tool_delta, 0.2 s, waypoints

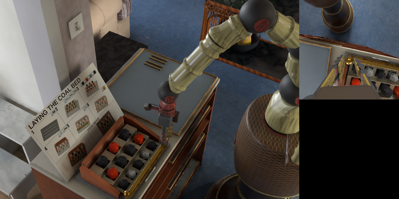R 80 1285 973, 0 100 1, -27 1 -96, 33. Base. Camera 1369, 1 73 68, 100 -1 0

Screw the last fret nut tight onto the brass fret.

R501500500500500486500 B500500500
